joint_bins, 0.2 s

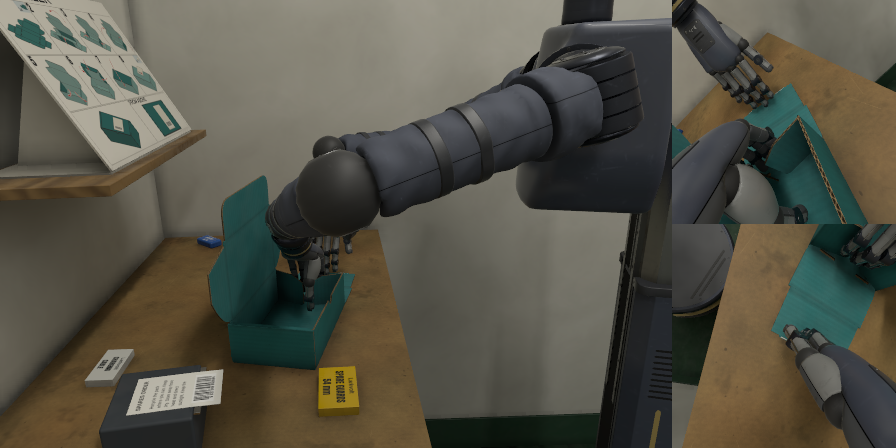R joints 57 33 -68 89 62 -93 -34, 511 -204 62, -6 -62 -78, 9 78 -62, 28, tips 55 104 74, 27 143 96, 5 151 104, -17 145 98, -39 121 88. L joints 73 36 -101 91 98 -37 -37, 500 59 37, 0 0 -100, -14 99 0, 52, tips 15 -13 124, 21 -80 125, 4 -80 125, -12 -81 122, -27 -83 110. Torso joints 724. Base. Camera 173 928 487, 29 -91 -31, -96 -29 -4

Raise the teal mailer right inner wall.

128 128 128 128 128 128 128 79 128 128 128 128 128 128 128 128 128 128 128 128 128 128 128 123 137 131 129 132 127 116 138 128 128 128 128 128 128 128 128 128 128 128 128 128 128 128 128 128 128 128
